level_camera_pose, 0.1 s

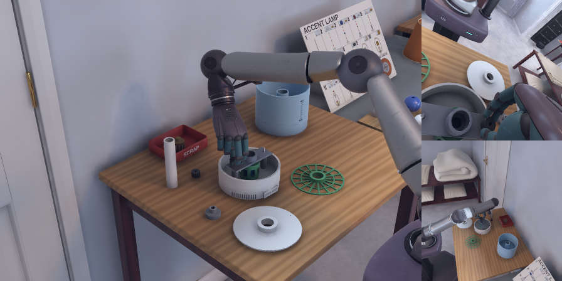R 44 768 1188, -3 100 -2, 32 -1 -95, 15, tips 15 30 124, 24 59 125, 7 62 125, -10 43 56, -22 41 51. Base. Camera 867, -1 52 86, 100 2 0
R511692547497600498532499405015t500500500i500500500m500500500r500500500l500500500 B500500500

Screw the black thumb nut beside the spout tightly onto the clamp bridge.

R511692547497600498512498401001t500520493i499492497m499487494
